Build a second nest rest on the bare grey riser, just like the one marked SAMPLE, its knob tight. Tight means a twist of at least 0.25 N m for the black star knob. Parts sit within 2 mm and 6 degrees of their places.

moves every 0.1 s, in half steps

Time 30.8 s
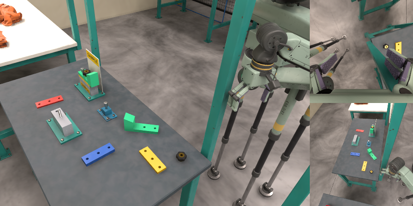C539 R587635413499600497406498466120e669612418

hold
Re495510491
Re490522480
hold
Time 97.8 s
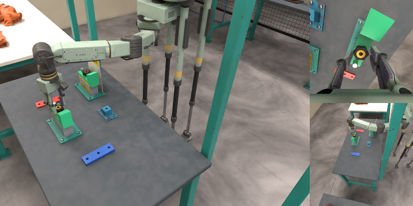C539 R403673453500600500460500408048e480624497

R500500500501410502500
R500500500501436502500
R500500500500466500500
hold
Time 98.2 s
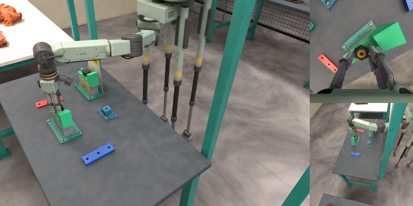C539 R403673453499600500500500400041e481623497

hold
hold
hold
R501500498500550500500
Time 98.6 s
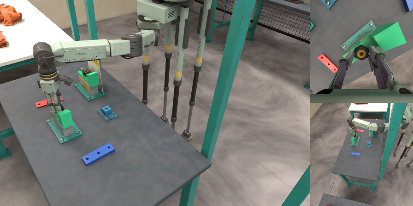C539 R403673453499600500496500400040e481623497

R501500498500600500500
R501500498498620501500
R501500496498620501500
R501500496498622501500
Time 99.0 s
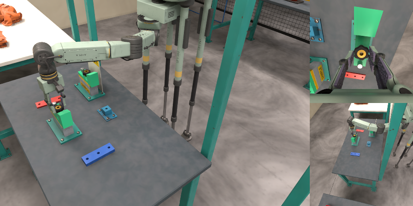C539 R403673453500600501421500439040e481625497

R499500496498624501500
R499500496498622501500
R499500496498622501500
R499500496498620501500
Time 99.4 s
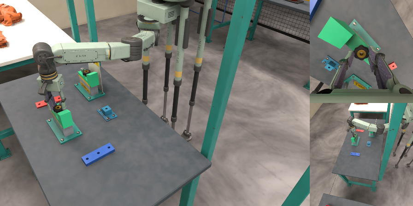C539 R403673453500600501403500525040e480627497

R499500496499622502500
R499500496499620502500
R497500497499620502500
R497500497499622502500
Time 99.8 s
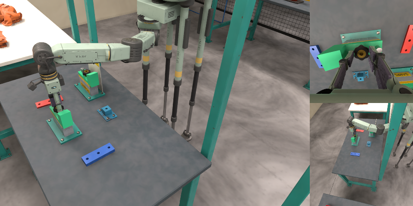C539 R403673453501600500458500591040e480628496

R497500497499620502500
R497500497501622502500
R498500499500622500500
R498500499500620500500
